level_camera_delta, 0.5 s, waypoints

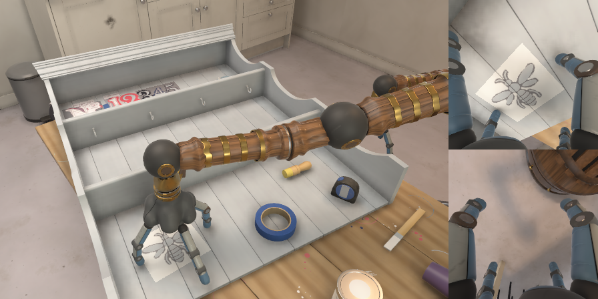R 594 943 1157, 0 100 0, -78 0 -62, 195, tips 0 -110 179, 109 0 179, 0 109 179, -109 0 179. L -129 773 556, 0 100 0, 82 0 58, 176, tips 0 98 179, 146 0 157, 0 -97 179, -146 0 157. Camera 1489, 0 64 77, 100 0 0

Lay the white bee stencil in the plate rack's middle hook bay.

R500500500 L502503501500500499479t500489502i494500505m500515502r506500505
